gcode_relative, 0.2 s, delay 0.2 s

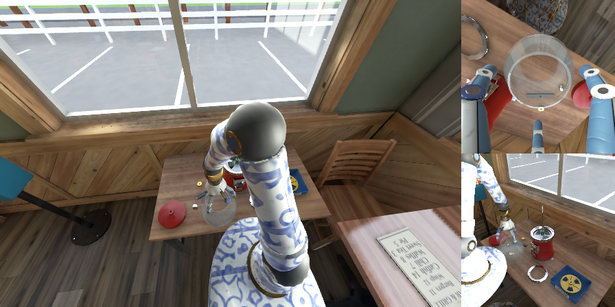R 357 164 191, 0 0 -100, 4 100 0, 142, tips 0 -80 147, 69 40 147, -69 40 147. Base. Head -7 49. Camera 18 142 883, 66 -8 -75, -12 -99 0

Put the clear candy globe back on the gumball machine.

G91 G1 X-0.4 Y-0.8 Z-10.3 A-0.3 B-0.1 C-0.1 S141.5
